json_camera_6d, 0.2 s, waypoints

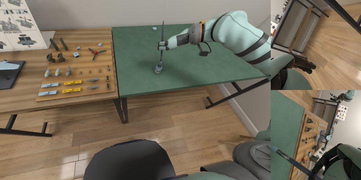R 110 -195 410, -44 -33 83, -86 42 -29, 0, tips 15 29 90, 16 45 92, 6 37 56. L -569 329 251, -1 66 75, 100 -2 2, 81, tips 13 10 103, 18 -89 104, 3 -90 105. Base. Camera 1222, 5 -49 -87
{"right": {"position": [0.110, -0.195, 0.410], "rotation": [0.251, 0.846, 0.471, -0.861, 0.418, -0.292], "gripper": 0.000, "thumb": [0.015, 0.029, 0.090], "index": [0.016, 0.045, 0.092], "middle": [0.006, 0.037, 0.056]}, "left": {"position": [-0.569, 0.329, 0.251], "rotation": [-0.027, -0.747, 0.664, 1.000, -0.017, 0.022], "gripper": 0.081, "thumb": [0.013, 0.010, 0.103], "index": [0.018, -0.089, 0.104], "middle": [0.003, -0.090, 0.105]}, "base": [0.000, 0.000, 0.000]}

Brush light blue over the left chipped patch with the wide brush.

{"right": {"position": [0.111, -0.194, 0.412], "rotation": [0.251, 0.842, 0.477, -0.862, 0.419, -0.286], "gripper": 0.000, "thumb": [0.016, 0.033, 0.089], "index": [0.017, 0.041, 0.090], "middle": [0.006, 0.037, 0.056]}, "left": {"position": [-0.569, 0.329, 0.251], "rotation": [-0.027, -0.748, 0.663, 1.000, -0.016, 0.022], "gripper": 0.081, "thumb": [0.013, 0.010, 0.103], "index": [0.018, -0.089, 0.104], "middle": [0.003, -0.090, 0.105]}, "base": [0.000, -0.001, 0.000]}
